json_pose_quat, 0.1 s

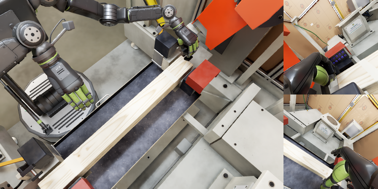R 422 74 916, 0 0 -100, 100 0 0, 96, tips 15 -12 123, 21 106 124, 4 106 125, -13 107 122, -28 104 102. L 510 621 679, 36 -1 -93, -93 0 -36, 12, tips 15 -30 124, 22 -60 125, 5 -53 125, -13 -59 123, -27 -53 109. Camera 764 7 1526, -28 31 -91, 71 71 2
{"right": {"position": [0.422, 0.074, 0.916], "rotation": [0.000, 0.708, 0.707, -0.003], "gripper": 0.096, "thumb": [0.015, -0.012, 0.123], "index": [0.021, 0.106, 0.124], "middle": [0.004, 0.106, 0.125], "ring": [-0.013, 0.107, 0.122], "little": [-0.028, 0.104, 0.102]}, "left": {"position": [0.510, 0.621, 0.679], "rotation": [0.126, -0.694, 0.696, -0.133], "gripper": 0.012, "thumb": [0.015, -0.030, 0.124], "index": [0.022, -0.060, 0.125], "middle": [0.005, -0.053, 0.125], "ring": [-0.013, -0.059, 0.123], "little": [-0.027, -0.053, 0.109]}}

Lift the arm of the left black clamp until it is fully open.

{"right": {"position": [0.421, 0.073, 0.917], "rotation": [0.000, 0.708, 0.707, -0.001]}, "left": {"position": [0.505, 0.621, 0.701], "rotation": [0.162, -0.687, 0.690, -0.164], "gripper": 0.000, "thumb": [0.018, -0.058, 0.113], "index": [0.020, -0.043, 0.119], "middle": [0.005, -0.046, 0.122], "ring": [-0.012, -0.052, 0.120]}}
